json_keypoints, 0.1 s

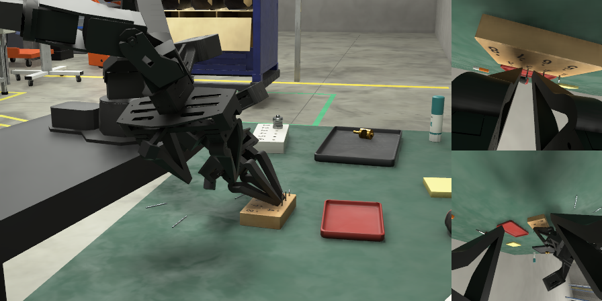R 492 -22 935, 21 48 -85, -98 12 -17, 66. L 519 145 855, 80 5 -60, -5 100 1, 15. Camera 820 -691 1162, -40 88 -26, 91 41 -1
{"right": {"points": [467.5, -79.0, 1037.0, 534.5, -26.8, 942.0, 450.4, -16.3, 927.3]}, "left": {"points": [423.4, 139.5, 927.3, 518.4, 162.4, 855.5, 520.0, 127.6, 855.0]}}

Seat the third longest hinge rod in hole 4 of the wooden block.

{"right": {"points": [467.4, -78.9, 1037.0, 534.5, -26.6, 942.1, 450.4, -16.2, 927.4]}, "left": {"points": [422.5, 140.0, 927.8, 516.9, 164.1, 855.4, 518.6, 128.4, 854.6]}}
